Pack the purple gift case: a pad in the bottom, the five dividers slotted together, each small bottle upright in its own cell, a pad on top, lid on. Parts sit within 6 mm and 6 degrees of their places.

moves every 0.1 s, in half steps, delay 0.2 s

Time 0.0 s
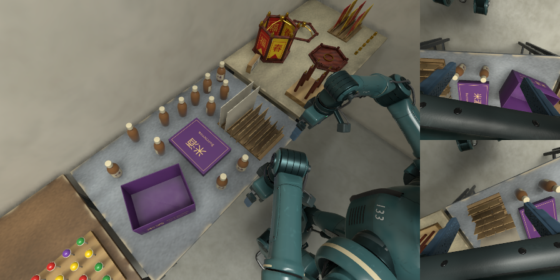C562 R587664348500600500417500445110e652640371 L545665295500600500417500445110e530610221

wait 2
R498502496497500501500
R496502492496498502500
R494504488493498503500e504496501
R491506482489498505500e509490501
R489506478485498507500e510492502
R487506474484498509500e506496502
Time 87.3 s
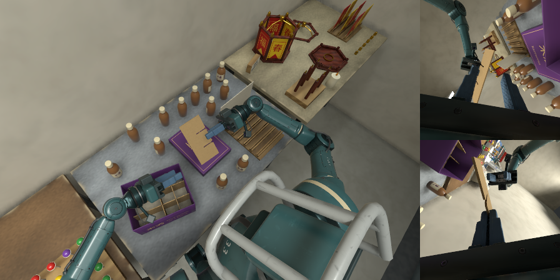C562 R501679348418508444537433436002e612693347 L478685317578520558448573545040e414676213

R488496496 L501484506517506485500e518550510
L501490503511504491500
R500500500500500500500
L500498500
hold
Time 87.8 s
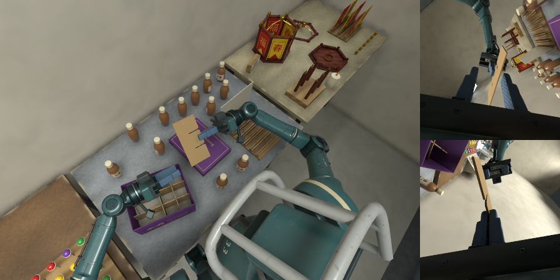C562 R496677347415499447538429440002e609697346 L478681319584500555461570560040e417688216

hold
L506506512500500500486e506518512
L512512525e514534529
L520520541501500498500e519544543
L526522550e521540551
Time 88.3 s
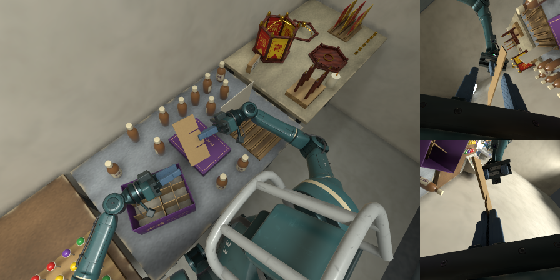C562 R496677347415499447538429440002e609697346 L479682321584500555461570560035e418690217

L532518544
L535508534
L533502523
L525500517
L513500509
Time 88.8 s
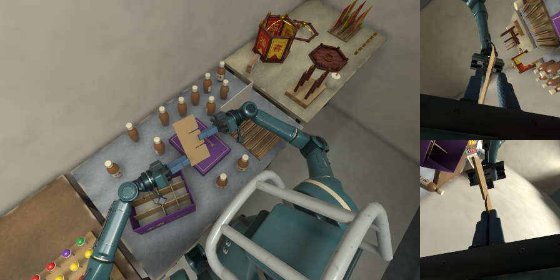C562 R496677347415499447538429440002e609697346 L487686331584499554462570560026e423699229

L505500503
hold
hold
L500500500500500500474
hold
hold
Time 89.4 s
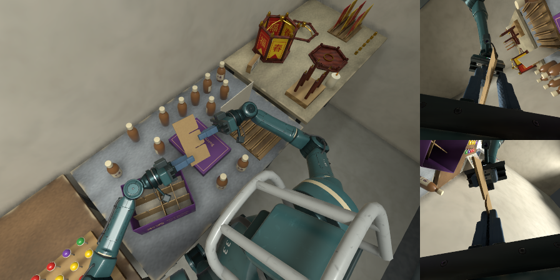C562 R496677347415499447538429440002e609697346 L490686333584499555462570560025e424699232

hold
hold
hold
R500502500500500500520
hold
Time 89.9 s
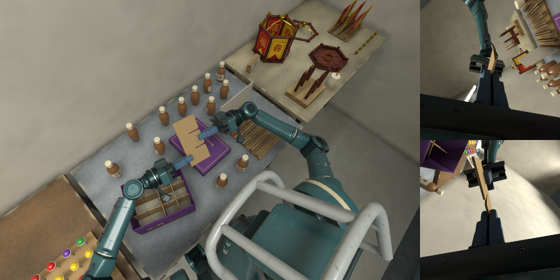C562 R496677347415499447538429440002e609697346 L490686333584499555462570560002e424699232

hold
hold
R502500501 L498500499
R510500507 L490500493
R521500515 L479500485499500502500
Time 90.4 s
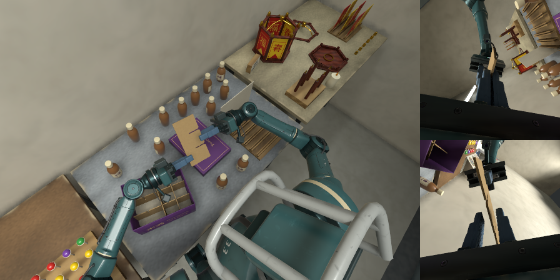C562 R496678347415499447538429440022e609697345 L490686333584499555462570560002e424699232

R539500525 L469502478491496506500
R553500536502500497526 L465508473482492509500
R555508548508502488500 L471510472476488513500
R552514555515502481500 L475510476473486515500
R547520559520502475500 L479510478471484517500e472428471
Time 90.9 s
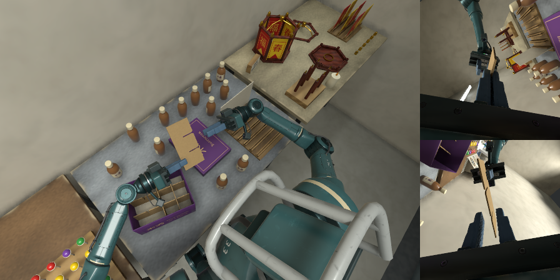C562 R504678352415500447537429440024e614696344 L484687329582506557457572554002e420695225

R543524561522504472500 L479510478471484517500e477430474
R543524561523504470500 L477510477471484517500e483436479
R543522561522504472500 L477510477471486517500
R543522561522504472500 L477510477473486515500
R543522561523502470500e499464512 L478510475471484514500
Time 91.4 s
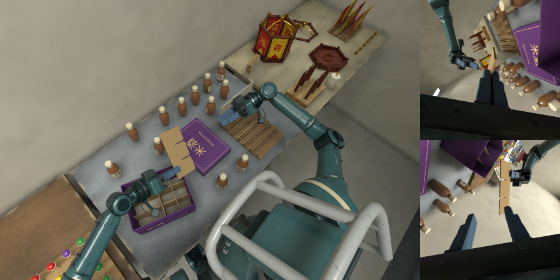C562 R517683368417529452519435427048e619686347 L478689322570533563440575528002e414677217

R543522561523502470500e495462514 L478510475470484516500
R544522562522504472500 L477510474471484517500
R544522562522504472500 L477510474471484517500
R546520561522504472500 L477508474470486516500
R544518562522504472500 L477508474470486516500
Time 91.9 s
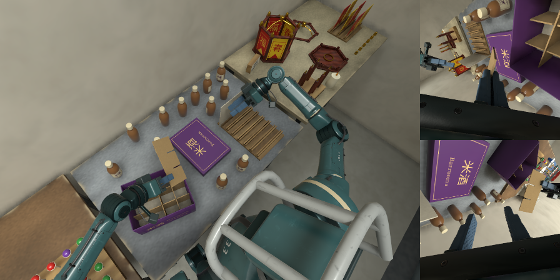C562 R529689384427558464501449414048e618677351 L472692316555558560428569499002e412667214

R546520564523504470500 L478508472471484517500
R546520564523504470500 L478508472471484517500
R546520564522504472500 L476508471471484517500
R546518564522502472500 L476508471471484517500
R546516564523502470500 L476506471473486515500
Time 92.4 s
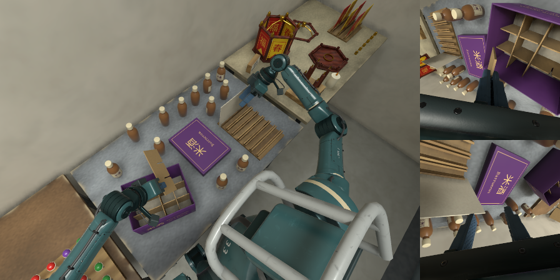C562 R543695403447583483485471405048e613670354 L465694308535581546421552468002e411661217

R547516562523504470500 L478506472473486515500
R544516560523504474500 L479506471470484516500e500476524
R535512548519502479500 L477504470470484516500e501480527
R523508533513502485500 L477504470471486517500e502484528
R511504515 L477506470471486517500
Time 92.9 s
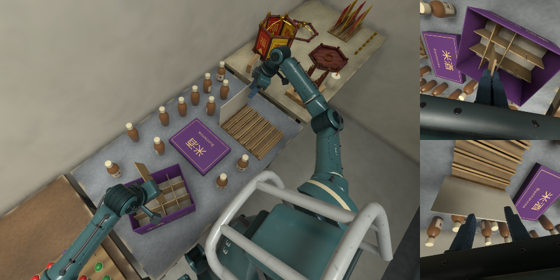C562 R555699419470595502478495403048e608666356 L459696300517595526421529446002e411656223

L479504471473486515500
L484502477478488511500
R500500500 L487502484484492509500
L493500493491496506500
hold
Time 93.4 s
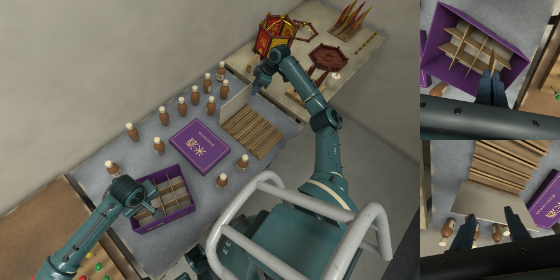C562 R557700422475597506477500403048e608666356 L454697293503600506426506433002e412654228

L500500500
hold
L500502500
L502514501
L500530500
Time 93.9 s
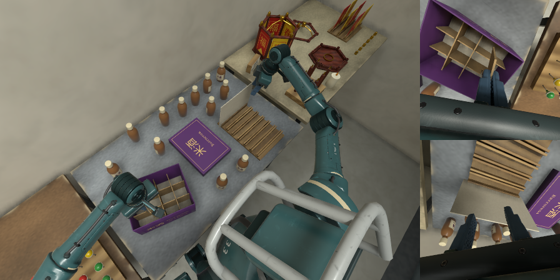C562 R557700422475597506477500403048e608666356 L453697292500600502427501431002e412654229

L497548498503508499500
L495562494503518499500
L493562493500524500500
L493554493500522500500
L495540497500512500500
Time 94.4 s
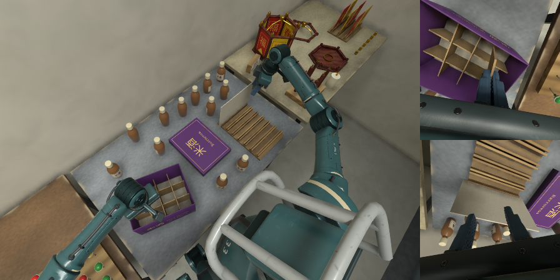C562 R557700422475597506477500403048e608666356 L452709292501600503422502438002e412659227

L498528499500506500500
L500524500500504500500
L498524499500506500500
L495526497500510500500e501502498
L492526497500514500500
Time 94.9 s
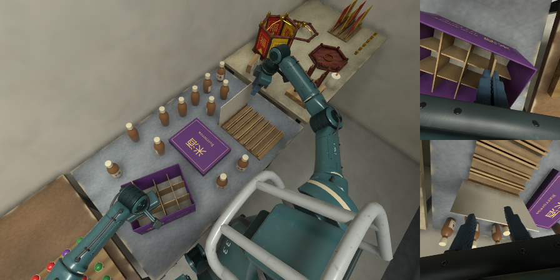C562 R557700422475597506477500403048e608666356 L451718291501600502416502445002e412662226

L492524497502516501500
L495526497500516500500
L497530498500512500500
L498532499500508500500
L498534499
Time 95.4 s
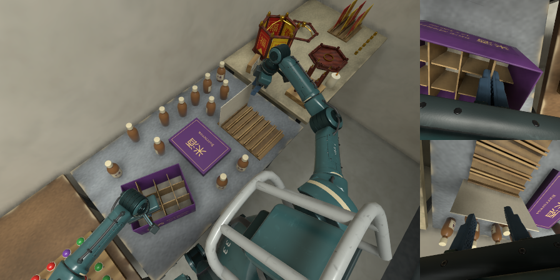C562 R557700422475597506477500403048e608666356 L450725290501600502410502457002e412664224

L498534499
L500532500
L500526500
L500516500
hold
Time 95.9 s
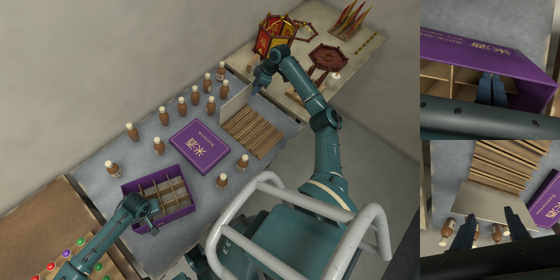C562 R557700422475597506477500403048e608666356 L449735290501600502409502460002e412668225

hold
L500500500500500500514
hold
hold
hold
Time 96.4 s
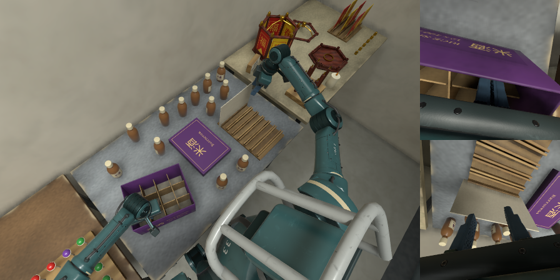C562 R557700422475597506477500403048e608666356 L449736290501600502409502460007e412668225

L500498500
L500486500
L500470500
L500442500
L500418500
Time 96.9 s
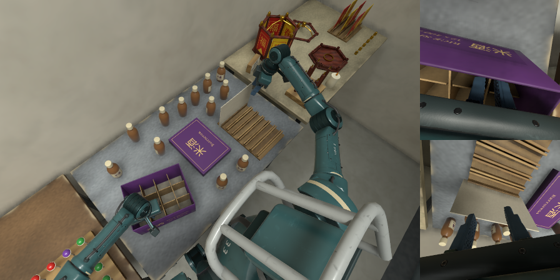C562 R557700422475597506477500403048e608666356 L449735290501600502409502460016e412668225

L502402501500502500500e496458495
L509402504503504499532e498458503
L534432511507514497500e500474514
L559468517511526495500e501492527
L573490521513534492500e502500536
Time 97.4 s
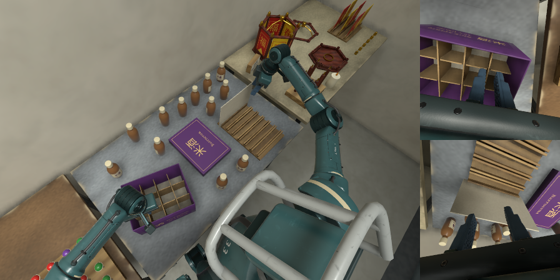C562 R557700422475597506477500403048e608666356 L450713290501600504408502461016e411659224

L576500524515536493500
L576502524515534493500
L577502522516534491500
L576502521516534491500
L576502521515534493500
